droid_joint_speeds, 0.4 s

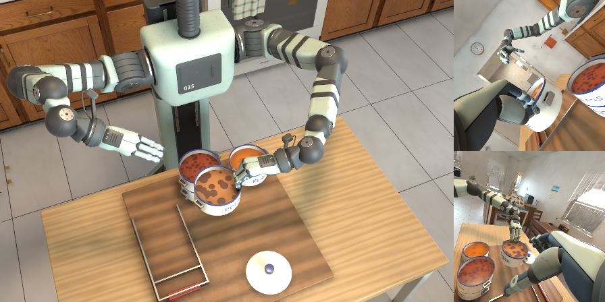R joints 154 66 59 93 56 -57 -63, 433 -250 349, -18 50 -85, 75 63 21, 81, tips 13 -10 103, 18 89 104, 3 90 105, -11 90 102. L joints 110 26 65 76 -4 -55 -84, 521 -34 207, -9 -52 -85, 17 83 -52, 0, tips 14 -34 103, 18 -44 106, 4 -43 104, -11 -47 101. Torso joints 695. Base. Camera 1158 -342 1239, -56 24 -79, 38 92 1

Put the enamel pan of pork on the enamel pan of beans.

[-0.01, -0.01, 0.00, -0.01, 0.00, -0.01, -0.01, 0.00, 0.000, 0.000, 0.000, 0.000, 0.000, 0.000, 0.000, 0.000, 0.000, 0.000, 0.000, 0.000, 0.40, 0.37, -0.12, 1.06, 0.10, 0.58, 0.06, 1.00, 0.000, 0.000, 0.000, -0.002, 0.002, -0.003, 0.000, 0.000, 0.000, 0.000, 0.000, 0.000, -0.001, 0.000, 0.000, 0.000]
